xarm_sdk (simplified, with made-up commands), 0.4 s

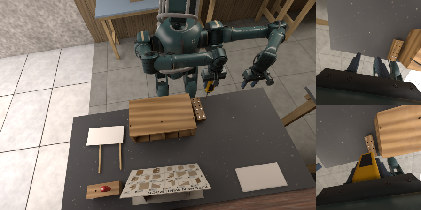R 370 114 359, 0 1 -100, -1 -100 -1, 42. L 380 335 317, 0 0 -100, 0 -100 0, 44. Base. Camera 862 -168 1105, -49 -2 -87, 11 99 -8
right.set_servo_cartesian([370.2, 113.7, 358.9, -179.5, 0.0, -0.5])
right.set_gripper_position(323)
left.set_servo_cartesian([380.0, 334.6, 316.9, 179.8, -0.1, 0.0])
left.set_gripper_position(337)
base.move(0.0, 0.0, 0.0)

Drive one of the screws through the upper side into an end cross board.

right.set_servo_cartesian([357.3, 114.6, 257.4, -179.7, 0.1, 0.2])
right.set_gripper_position(249)
left.set_servo_cartesian([380.0, 334.4, 317.0, 179.8, -0.1, 0.0])
